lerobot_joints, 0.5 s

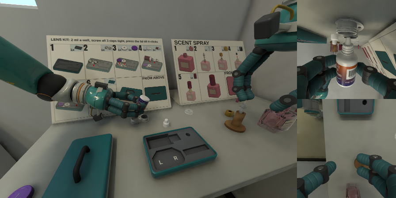R joints 102 100 -87 142 96 -75 60, 313 -289 131, -1 0 -100, 100 6 -1, 32, tips 0 -25 145, 12 24 147, -12 24 147. L joints 107 38 -129 85 -129 -48 121, 466 -63 65, -14 -95 -28, 99 -14 0, 26, tips 0 22 145, 12 -21 146, -12 -21 146. Torso joints 445. Base. Head -14 26. Camera 194 -23 216, 87 -22 -44, -25 -97 0
{"right_j1.pos": 102.3, "right_j2.pos": 99.8, "right_j3.pos": -87.0, "right_j4.pos": 141.7, "right_j5.pos": 96.5, "right_j6.pos": -75.0, "right_j7.pos": 59.9, "right_grip.pos": 25, "right_thumb_x.pos": 0.0, "right_thumb_y.pos": -25.1, "right_thumb_z.pos": 145.5, "right_index_x.pos": 11.5, "right_index_y.pos": 24.0, "right_index_z.pos": 146.7, "right_middle_x.pos": -11.5, "right_middle_y.pos": 24.0, "right_middle_z.pos": 146.7, "left_j1.pos": 107.5, "left_j2.pos": 38.2, "left_j3.pos": -129.1, "left_j4.pos": 84.6, "left_j5.pos": -128.9, "left_j6.pos": -48.2, "left_j7.pos": 120.9, "left_grip.pos": 20, "left_thumb_x.pos": 0.0, "left_thumb_y.pos": 21.7, "left_thumb_z.pos": 145.1, "left_index_x.pos": 11.5, "left_index_y.pos": -21.2, "left_index_z.pos": 146.3, "left_middle_x.pos": -11.5, "left_middle_y.pos": -21.3, "left_middle_z.pos": 146.4, "t1.pos": 444.9, "forward.pos": 0.0, "left.pos": 0.0, "turn_left.pos": 0.0, "pan.pos": -14.3, "tilt.pos": 25.8}

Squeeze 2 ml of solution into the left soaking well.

{"right_j1.pos": 102.3, "right_j2.pos": 99.8, "right_j3.pos": -87.0, "right_j4.pos": 141.7, "right_j5.pos": 96.5, "right_j6.pos": -75.0, "right_j7.pos": 59.9, "right_grip.pos": 26, "right_thumb_x.pos": 0.0, "right_thumb_y.pos": -25.9, "right_thumb_z.pos": 145.5, "right_index_x.pos": 11.5, "right_index_y.pos": 24.1, "right_index_z.pos": 146.7, "right_middle_x.pos": -11.5, "right_middle_y.pos": 23.7, "right_middle_z.pos": 146.5, "left_j1.pos": 107.4, "left_j2.pos": 38.3, "left_j3.pos": -129.0, "left_j4.pos": 84.8, "left_j5.pos": -128.6, "left_j6.pos": -48.1, "left_j7.pos": 120.6, "left_grip.pos": 9, "left_thumb_x.pos": 0.0, "left_thumb_y.pos": 9.2, "left_thumb_z.pos": 140.8, "left_index_x.pos": 11.5, "left_index_y.pos": -12.0, "left_index_z.pos": 144.0, "left_middle_x.pos": -11.5, "left_middle_y.pos": -12.0, "left_middle_z.pos": 144.0, "t1.pos": 444.9, "forward.pos": 0.0, "left.pos": 0.0, "turn_left.pos": 0.0, "pan.pos": -14.3, "tilt.pos": 25.7}
